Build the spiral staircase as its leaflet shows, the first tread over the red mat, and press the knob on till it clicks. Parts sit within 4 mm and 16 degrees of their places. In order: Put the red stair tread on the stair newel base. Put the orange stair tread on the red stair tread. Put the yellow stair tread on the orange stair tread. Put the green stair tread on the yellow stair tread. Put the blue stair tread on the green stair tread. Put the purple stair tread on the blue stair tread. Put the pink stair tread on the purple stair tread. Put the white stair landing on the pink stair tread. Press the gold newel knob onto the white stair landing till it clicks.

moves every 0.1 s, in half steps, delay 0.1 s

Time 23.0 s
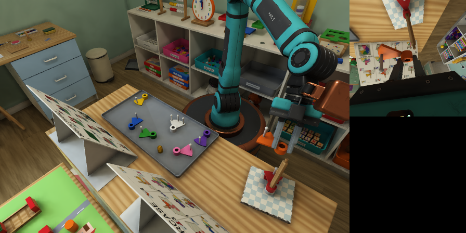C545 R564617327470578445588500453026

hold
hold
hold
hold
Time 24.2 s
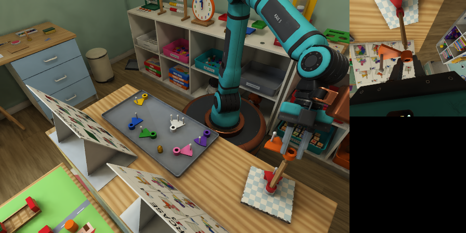C545 R566617325471578444588500453026

R500522503
R500532503
R499536501
R500538500
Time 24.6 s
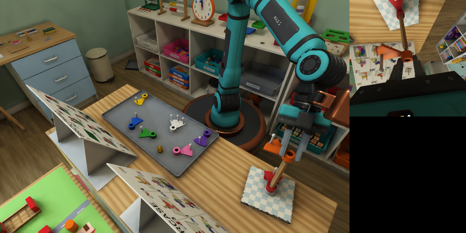C545 R566621325471578444588500453026

R500544500
R500562503
R500582503
R500600503
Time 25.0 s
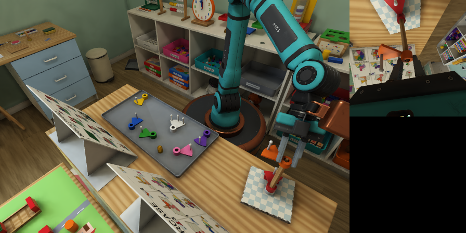C545 R566629325471578444588500453026

R500610503
R500608503
R500602503
R500586503
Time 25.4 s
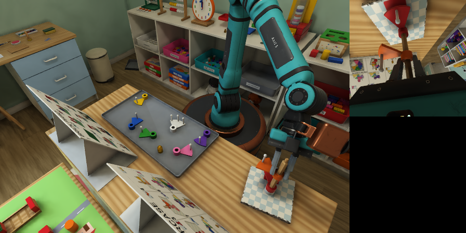C545 R566647325470578444588500453026

R500564503
R500536503
hold
hold
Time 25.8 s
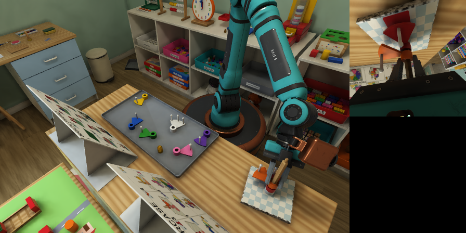C545 R566658325471578444588500453026

hold
hold
R500498503500500500520
hold
hold
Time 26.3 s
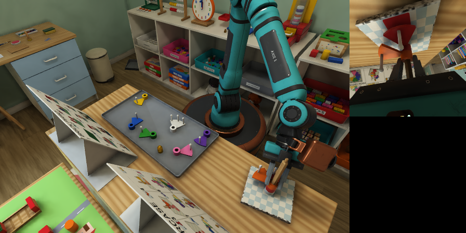C545 R566658325471578444588500453044

hold
R504484510
R509462524
R510430551500502500500
